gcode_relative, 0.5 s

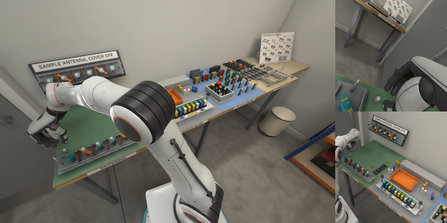R 490 531 78, 1 4 -100, 11 99 5, 21, tips 21 46 176, 33 88 178, 9 87 178, -14 57 94, -31 56 83. Base. Camera 19 133 611, 67 -23 -71, -32 -95 0

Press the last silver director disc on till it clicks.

G91 G1 X1.8 Y2.2 Z-28.5 A0.1 B0.1 C0.9 S20.7
M100 (little) 0.8 -1.0 0.9
